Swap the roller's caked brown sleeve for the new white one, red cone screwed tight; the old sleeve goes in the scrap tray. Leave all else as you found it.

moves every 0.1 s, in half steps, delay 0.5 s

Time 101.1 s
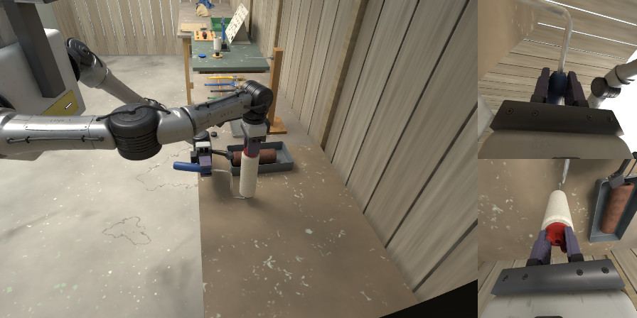C538 R514632426500600501496499600035e445588382 L478657428518497402501400503028e408661529

hold
hold
R500500500500548500500
R500500500500598500500
R500500500500616500500
R500500500500618500500e500498500 Le500500500
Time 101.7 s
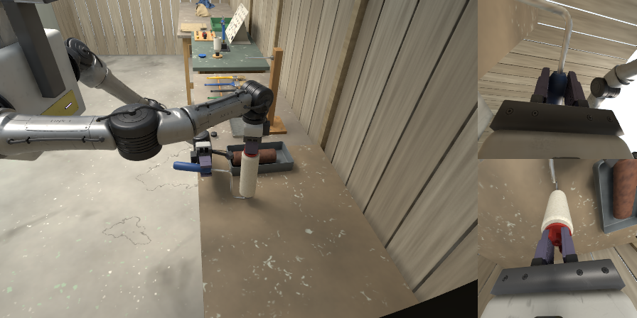C538 R514632426500600501508499600016e445588382 L478657428518497402501400503028e409661529

R501500502500618500500
R502500499500618500500
R502500499500618500500
R502500499499618498500e500498496
R502500499499618498500
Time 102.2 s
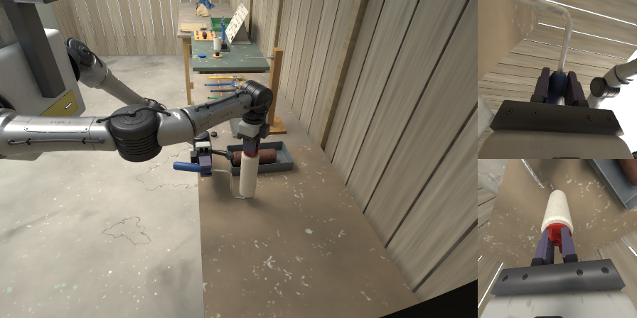C538 R514632426500600501568500573016e445589382 L478657428518497402501400503028e408661529

R502500499499616498500
R503500501499618498500
R503500501499618498500e500496500 Le501500502
R502500499500618500500
R502500499500618500500
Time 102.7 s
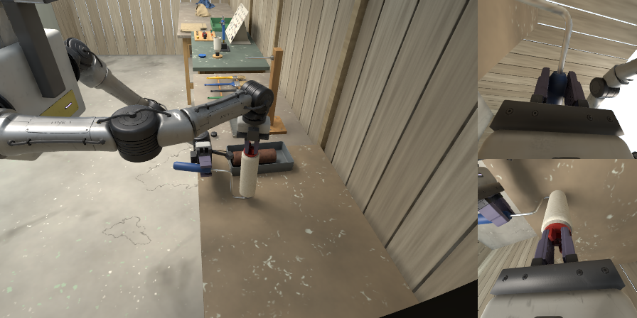C538 R514632426500600501596501473016e445589382 L478657428518497402501400503028e408661528

R502500499499618498500
R502500499497618499500
R502500499497618499500e501496502
R502500499497618499500
R502500499499616498500
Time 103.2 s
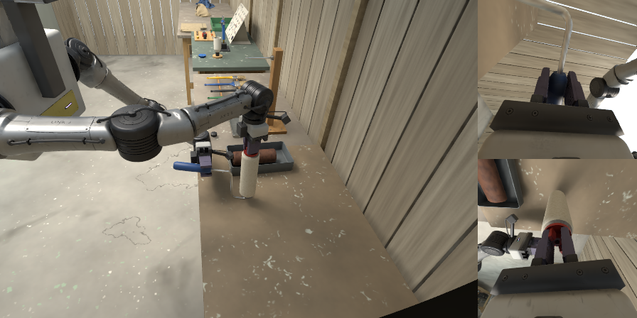C538 R514632426500600501520501402016e445590382 L478657428518497402501400503028e409661528

R502500499499616498500
R502500499498618501500e499498503
R502500499498618501500
R502500499498618501500
R500500500497610499500
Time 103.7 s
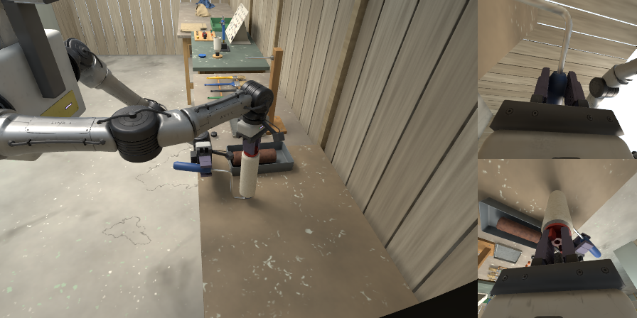C538 R514632427500600501422501437016e445590382 L478657428518497402501400503028e409661528

R500500500497570499500
hold
R502500499500504500500
hold
R500500500499500498538
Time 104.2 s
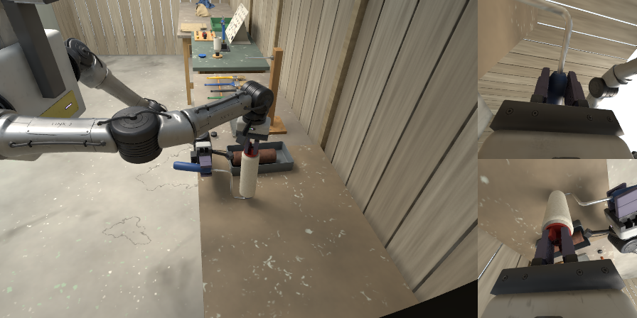C538 R514632427500600501408499539016e445591382 L478657428518497402501400503028e409661528

R500500500499496498500
R500500500498494501500
R502500499498492501500
R500500500499484498500
R500500500499446498500e501492497
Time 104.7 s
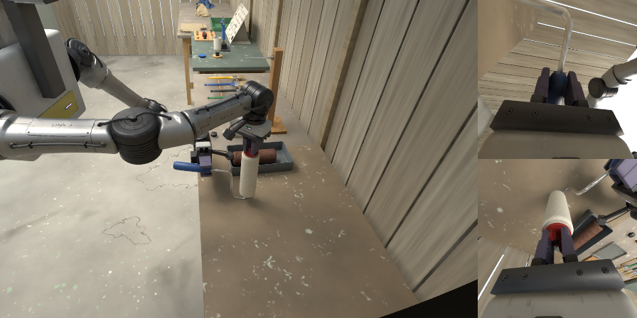C538 R514632427500600501418499557016e445591382 L478657428518497402501400503028e409661528

R500500500500408500500
R500500500500388500500
R500502500500384500500
R500500500499384498500e502494499
R500500500499384498500
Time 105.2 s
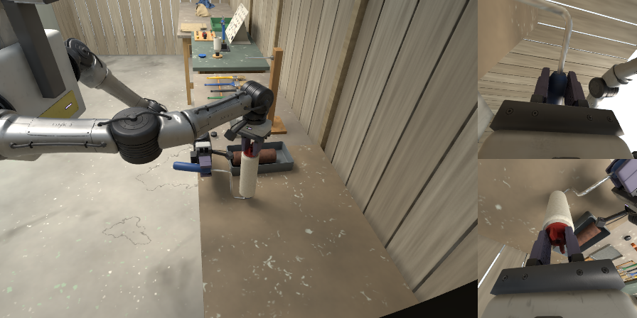C538 R514632427501600501412500547036e445591382 L478657428518497402501400503028e408661529

R500500500500382500500
R500502500500384500500
R500500500500384500500
R500500500499382498500e501494497
R500500500499382498500
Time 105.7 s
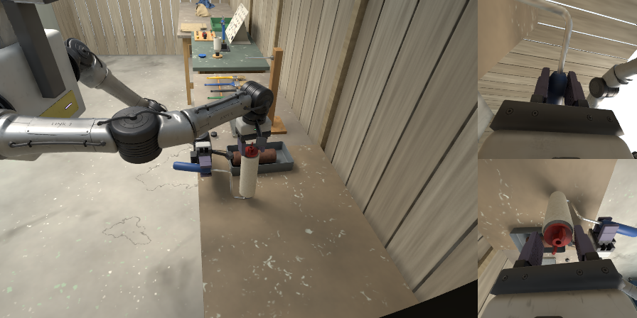C538 R514632427501600501415501448054e445590382 L478657428518497402501400503028e408661529

R500498500500384500500
R500500500500384500500
R501500502499384498500
R500500500499384498500e500494500 Le500502500
R500500500500384500500
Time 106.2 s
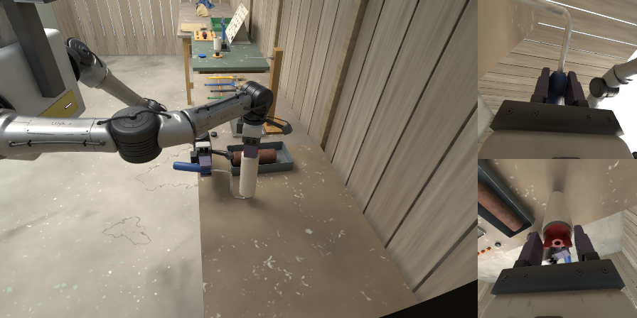C538 R514632426501600501507501400054e445590382 L478657428518497402501400503028e408661528

R500498500500384500500
R500500500499384498500
R500500500499384498500
R500500500500384500500e500494500
R500500500500382500500
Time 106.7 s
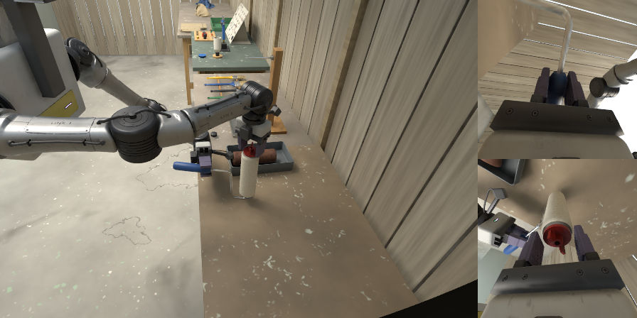C538 R514632427500600501591500459054e445589382 L478657428518497402501400503028e408661528

R502498499499382498500
R500500500499384498500
R500500500499384498500
R500500500500384500500e500496500
R500500500500392500500
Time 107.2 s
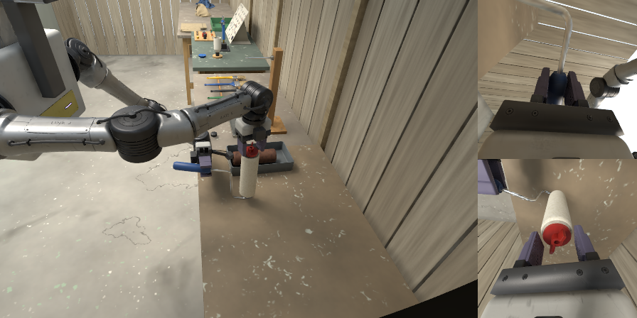C538 R514632427500600501579499561054e445589382 L478657428518497402501400503028e408661528

R501500502500430500500
hold
R500500500500496500500
hold
R502500499500500500460
